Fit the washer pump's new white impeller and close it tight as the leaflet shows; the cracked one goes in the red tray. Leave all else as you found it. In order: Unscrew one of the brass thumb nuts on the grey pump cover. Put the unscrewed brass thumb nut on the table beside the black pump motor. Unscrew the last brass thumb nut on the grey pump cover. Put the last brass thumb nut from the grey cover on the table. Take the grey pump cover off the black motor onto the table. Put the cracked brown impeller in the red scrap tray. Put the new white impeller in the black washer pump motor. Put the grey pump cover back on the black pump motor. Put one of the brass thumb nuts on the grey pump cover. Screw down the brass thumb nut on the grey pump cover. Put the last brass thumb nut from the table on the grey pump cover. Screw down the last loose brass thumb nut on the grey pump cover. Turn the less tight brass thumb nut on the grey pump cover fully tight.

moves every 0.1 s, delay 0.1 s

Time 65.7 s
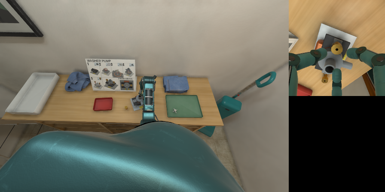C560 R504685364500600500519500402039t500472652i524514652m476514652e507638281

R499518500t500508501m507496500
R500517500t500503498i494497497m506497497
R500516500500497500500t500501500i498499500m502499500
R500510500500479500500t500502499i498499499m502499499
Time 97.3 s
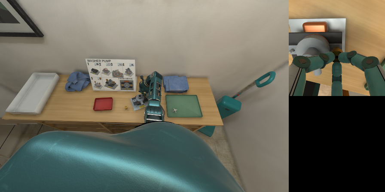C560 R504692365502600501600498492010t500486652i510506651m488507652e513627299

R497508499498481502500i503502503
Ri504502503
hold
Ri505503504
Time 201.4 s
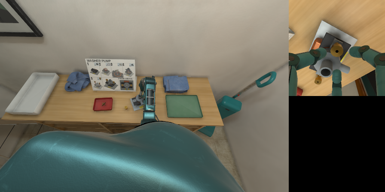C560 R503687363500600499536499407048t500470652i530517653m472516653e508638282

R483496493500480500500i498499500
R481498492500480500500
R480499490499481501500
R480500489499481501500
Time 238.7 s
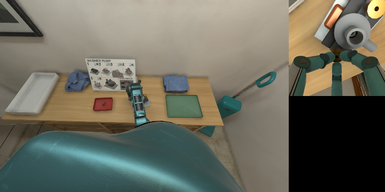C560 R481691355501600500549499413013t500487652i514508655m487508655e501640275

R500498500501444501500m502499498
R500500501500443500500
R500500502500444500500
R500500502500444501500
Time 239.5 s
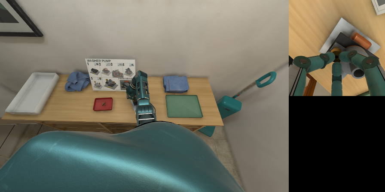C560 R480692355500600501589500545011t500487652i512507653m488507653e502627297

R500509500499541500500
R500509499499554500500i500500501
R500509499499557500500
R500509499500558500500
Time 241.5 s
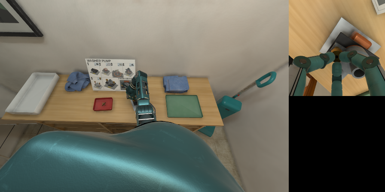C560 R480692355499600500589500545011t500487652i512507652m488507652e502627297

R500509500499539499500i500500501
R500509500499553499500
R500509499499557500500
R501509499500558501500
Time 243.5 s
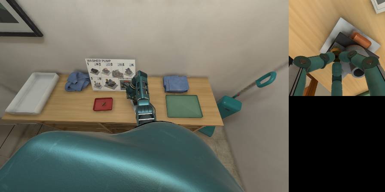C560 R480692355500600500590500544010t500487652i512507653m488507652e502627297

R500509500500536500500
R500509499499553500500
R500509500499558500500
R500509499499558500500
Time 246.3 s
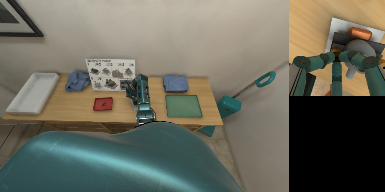C560 R480692356500600500600500498010t500487652i512507652m489507652e503633291

R500509499500558500500i500500501
R500509499500557500500t500499501
R500509499500553500500
R500503500500535500500
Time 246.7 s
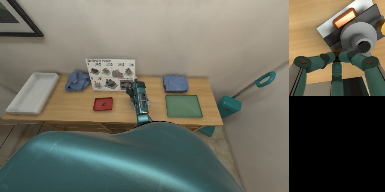C560 R480692356500600500566500425010t500487653i511507652m489507652e501639279

R499497500500512500500
R499496500500483500500m499501501
R500497500500459500500
R501498500501447501500
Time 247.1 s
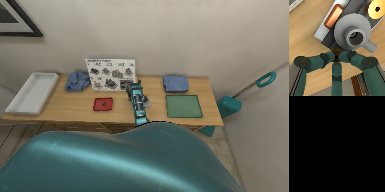C560 R480692355500600499544499410010t500486653i511506653m488507653e501640275

R500498501501444501500
R500499501500443501500
R500500502500443500500
R500500502500444500500
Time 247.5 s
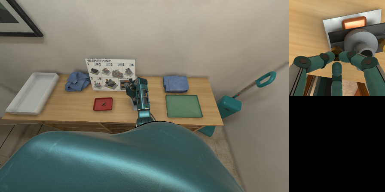C560 R480691355500600500597500477011t500486653i511507653m488507653e503636285

R500500501500447500500
R500505500499465501500
R500511499499489500500
R500510500500518500500
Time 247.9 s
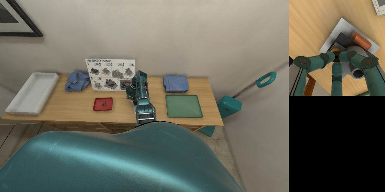C560 R480692355500600500589500546011t500486653i511506653m488507653e502627298

R500510499500542500500m500500501
R501509499499555500500m500500501
R500509499499558500500i502501501m500500501
R499509499500558500500t500501499
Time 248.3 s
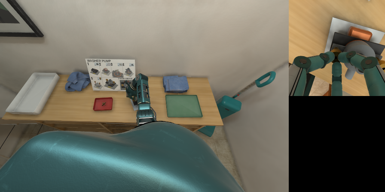C560 R480692356500600500600500500009t500486653i510506652m489506652e503633291

R499509499500558500500i503502501
R499509499500557501500i504502502
R499508499500554501500m498501502
R499508499501537500500i505503503m497502503
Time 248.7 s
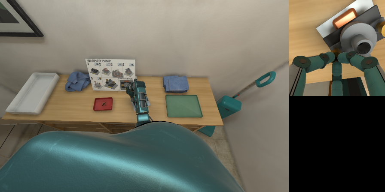C560 R480693356500600500567500426007t500487652i509505651m491505651e501639279

R499508499501516500500m496502503
R499508499i506504503m495503503
Ri507504504m494503504
R499507499t500498501i509505504m492505504
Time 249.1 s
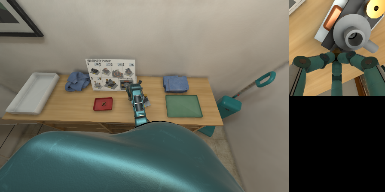C560 R480693356500600501540501408006t500487652i509505651m491505651e500640276

R499500499499501500500t500492501i515509504m485508504
R499492499499500500500t500486500i522513503m478513503
R499491500500484500500t500487500i521512502m477513502
R500494500500463500500t500493500i506503499m491505500
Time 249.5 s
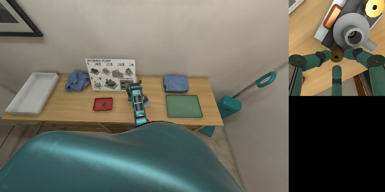C560 R481691355500600499543499410036t500477653i524514654m477514654e500640275

R501498499500452500500i497498499m502499499
R501499502501449501500i495497499
R500500502500448501500m505497499
R500500503500448501500
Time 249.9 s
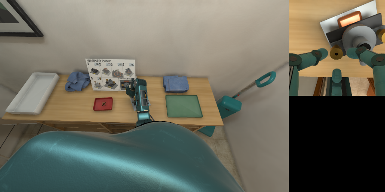C560 R480690355501600500587499450042t500472653i525515653m473515653e502638281

R500500501500448501500
R500499500500449500500
R500499500500449500500
R500500501499450500500
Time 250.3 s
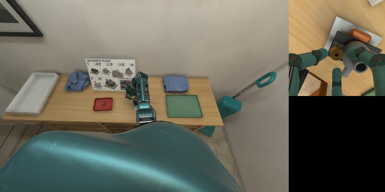C560 R480690355500600501594499533039t500472653i524514652m476514653e503631293

R500504501499466500500
R499510500500486500500
R500513499500497500500
R500511500
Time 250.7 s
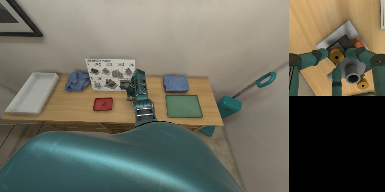C560 R480693355500600500574500568039t500472653i524514652m476514653e500623302

R501508500
R500505500
R500503501
hold
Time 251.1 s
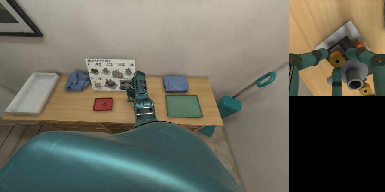C560 R480696355500600500574500568039t500472653i524514652m476514653e500622303

hold
Rt500503500i499499500m502499500
Rt500508500i494496500m507496500
Rt500512500i490494500m511494500
Rt500507497i492495497m508495497
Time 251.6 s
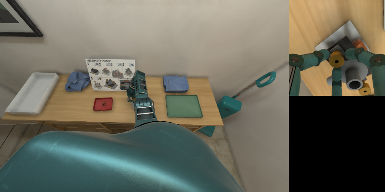C560 R480696355500600500574500568031t500477653i521512653m479512653e500621304

Rt500515492i481489489m518489489
Rt500524485i471483478m528484478
Rt500527484i468481475m531482476
R500499500
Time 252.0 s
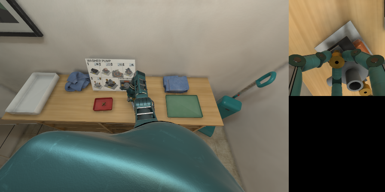C560 R480696355500600500574500568021t500481652i517510651m484509651e500622303

Rm530483478
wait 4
R500498500
hold
hold
R500498501500523500500
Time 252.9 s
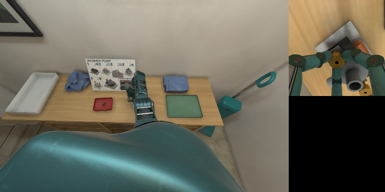C560 R480696355500600500574500568021t500481651i516510651m484509651e500622303

R500498500500542500500
R500497500500533500500
hold
R500498500
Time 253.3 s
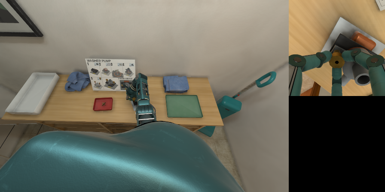C560 R480696355500600499594500533021t500481651i516510651m484509651e502628297

hold
R500498500501504500500
R501498500501523500500
R501498500500540500500
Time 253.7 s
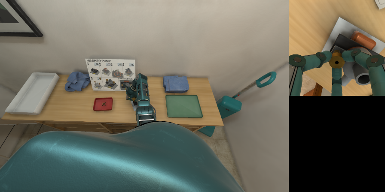C560 R480696355500600500595500531021t500481651i516509651m484509651e502629295

R500498500500531501500
R500498500501513500500
hold
R501498500500500500500
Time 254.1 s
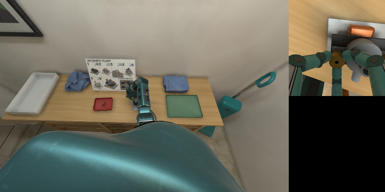C560 R480696355500600500600500492021t500481651i516509651m484509651e503634288

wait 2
Rt500520490i476485484m523486485
Rt500507497i491495496m509495496
Rt500499500i501500500m499500500
Rt500499500
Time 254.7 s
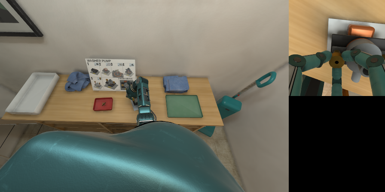C560 R480696355500600500600500493022t500481652i516509651m484509651e503634288

Rt500499499i501501499m499501499
Rt500499499i502501499m499501499
Rt500497500i504502500m497502500
Rt500497500i503502500
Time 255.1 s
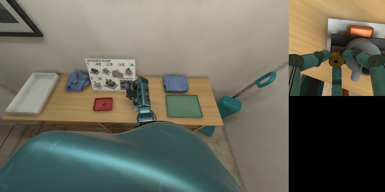C560 R481696355500600500600500492027t500478652i518510651m481511651e503634288

hold
Rt500498500i502501501m498501501
Ri502501501m498501501
Rt500498501i502501501m498501501
Ri502501501m498501501
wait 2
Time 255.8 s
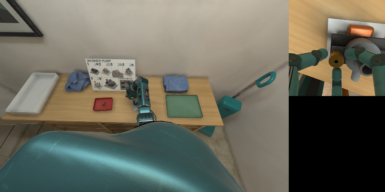C560 R480696355500600500600500492038t500473653i523514652m477513653e503634288

hold
hold
R500501500
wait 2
R500491500
R501481500500501500500
R509475503500505500500
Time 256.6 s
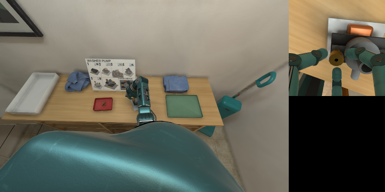C560 R480693355500600500600500492038t500473653i523514652m477513653e503634288

R520476507500509500500
R532482512500510500500
R540490515500510500500
R538496514499508500500
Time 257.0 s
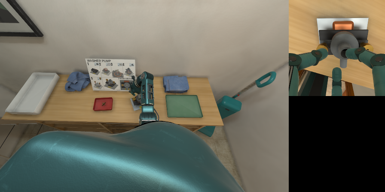C560 R491685359500600501598500480038t500473653i523514652m477513653e506633289

R533498512500507500500
R524498510500506500500
R517498506500504499500
R509499503
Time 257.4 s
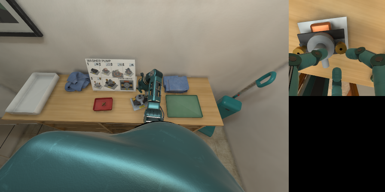C560 R503684363499600500596501470038t500473653i523514652m477513653e512631293

R503500501
hold
hold
R500509500500501500500
R499519500
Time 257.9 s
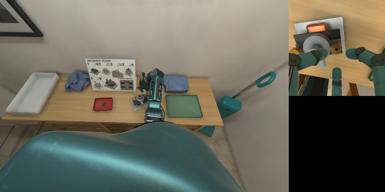C560 R505684364500600500595500470038t500473653i523514652m477513653e513630293

R499524500
R500523501
R500518500
R500512500
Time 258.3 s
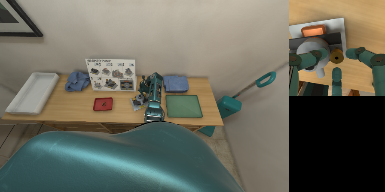C560 R505694364500600500595500469038t500473653i523514652m477514653e513630294

R500506500
hold
hold
Rt500506500i495497500m505497500
Rt500511500i490494500m510494500
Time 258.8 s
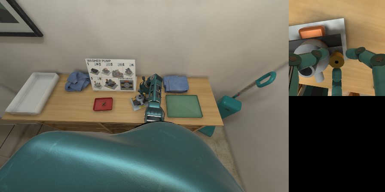C560 R505696364500600500595500469038t500473653i523514652m477514653e513630294

Rt500504499i495497498m505497498
Rt500513494i483490491m517490491
Rt500522487i473485481m528484480
R500500500i474485483m527484482
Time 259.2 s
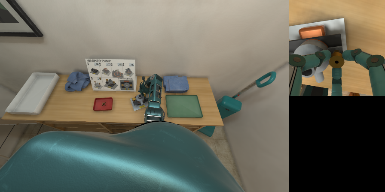C560 R505696364500600500595500469024t500479652i517510652m483510652e513630294

Rt500521489i476486484m525485483
Rt500523488i473484482m528484481
Rt500525486i470482478m531482477
Rt500526485i468482476m532481475
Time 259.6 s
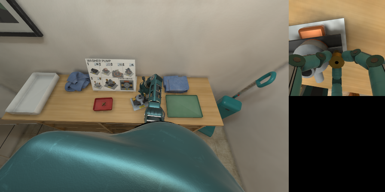C560 R505696364500600500595500469021t500481651i516509651m484509651e513630294

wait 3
R500498500
hold
hold
R500498500500523500500
R500498500500543500500
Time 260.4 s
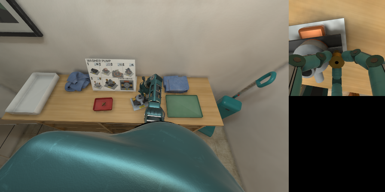C560 R505696364500600500594500466021t500481651i516509651m484509651e513630294

R500498500501533500500
hold
hold
hold
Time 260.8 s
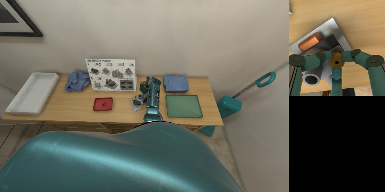C560 R505696364500600500575500434021t500481651i516509651m484509651e511634287

R500498500500523500500
R500498500500543500500
R499498500501533500500
R499498500501513500500
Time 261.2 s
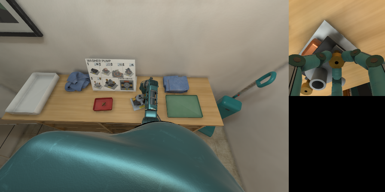C560 R505696364500600500546500411021t500481651i516509651m483510651e509637283

hold
hold
Rt500520489i476485484m526484483
Rt500507497i491495496m509494496
Rt500499500i501500500m499500500
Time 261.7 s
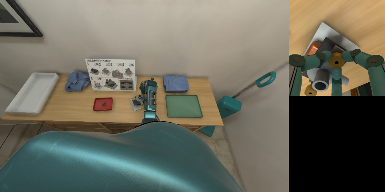C560 R504696364500600500542500409021t500481651i516509651m483510651e508637282

Rt500499500
Rt500498499i501500499m499501499
Rt500498500i501500499m499500499
Rt500496500i502501499m498501499
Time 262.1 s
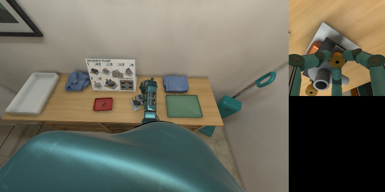C560 R504696364500600500542501409026t500479651i518511652m481511652e508637282

Rt500498501m498501500
Rt500499500
Rt500499500i502501500m498501500
Rt500498500i503501501m498501500
Rt500497501m498501501
Ri502501501m498501501
Rt500498501
Ri501501501
hold
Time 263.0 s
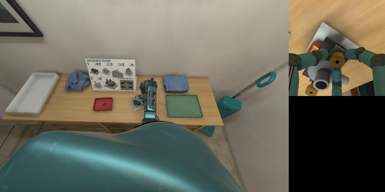C560 R504696364500600500542500409038t500473652i524514652m477514652e508637282

hold
hold
R501501500
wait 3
R500491500
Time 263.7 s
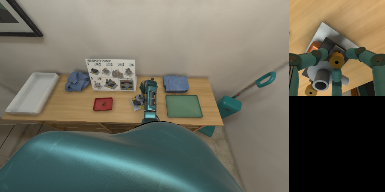C560 R505696364500600500542500409038t500473652i524514653m476514652e509637282

R500481500
R499474499
R499474499
R500483500
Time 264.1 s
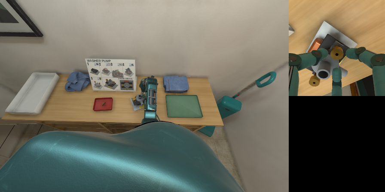C560 R504688364500600501542501409038t500473652i524514653m476514652e509637282

hold
R501499500
hold
R500499500501499500500t500497500i502501500m497502500
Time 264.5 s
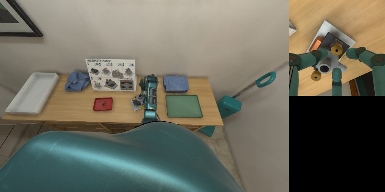C560 R505685364500600500542500409038t500473652i524514653m476514652e509637283

R499494498505495499500t500491500i507504500m493504500
R498488494510491497500t500486500i512507500m488507500
R497486488513488497500t500484500i515509500m485508500
R495486481514488497500t500483500i516509500m484509500
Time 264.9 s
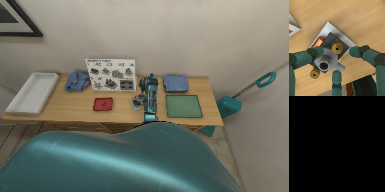C560 R504681363502599511550508414058t500462653i532518653m468518652e508639279

R493485474514488497500t500483500i516509500m484509500
R491485470513488498500t500482500i516509500m483510500
R492487472513488498500t500482500i517510500m483510500
R493489475513488497500t500482500i517510500m483510500
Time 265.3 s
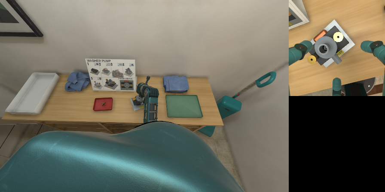C560 R501675353502595531565522427102t500440653i551529653m449530653e508645262

R493490476513487497500t500485500i516509499m484509499
R494490476513488497500t500486500i514508499m486508499
R494490476513488498500t500490500
R494489476513488498500t500493499
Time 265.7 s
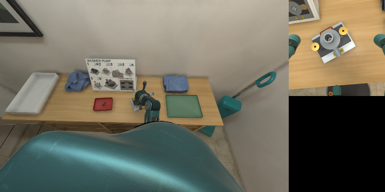C560 R498670343499587550578532446146t500420653i570541652m429541652e507647244

R494490477512488497500
R495491480511490497500t500499500
R497495488507494499500
hold
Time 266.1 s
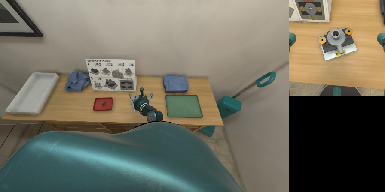C560 R496665334493577563586536465148t500415652i573542652m427542652e504645230

hold
hold
R500500500
hold
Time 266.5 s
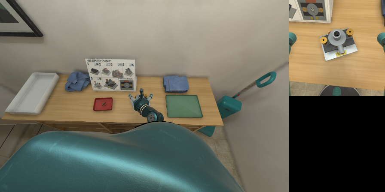C560 R495665334493577564587537466148t500415653i573542652m427542652e504645228

hold
hold
hold
hold
hold
